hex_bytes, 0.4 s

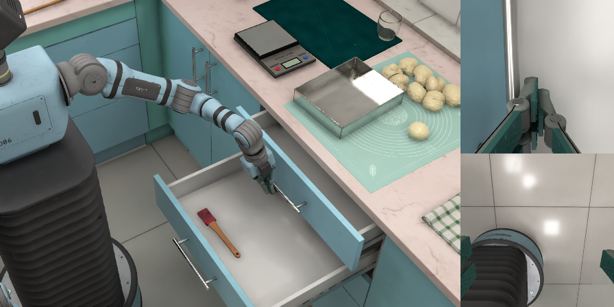R -506 1474 731, 0 100 0, -85 0 -53, 120. L 120 1448 1224, 27 96 0, -82 23 -52, 0. Camera 1614, 1 73 68, 100 -1 0

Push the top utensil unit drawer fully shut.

8017FE8008008007FF0007E04448FD8BA8817E9FFF
